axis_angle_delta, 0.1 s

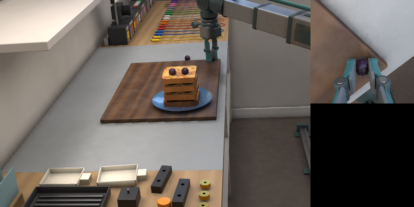R 592 -464 883, 0 0 -100, -68 -73 0, 17. Base. Camera 446 1508 1538, 18 -90 -39, -98 -15 -10

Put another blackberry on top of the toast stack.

position: 0.0 0.1 0.8; gripper: 1.6
base: 0.0 0.0 0.0
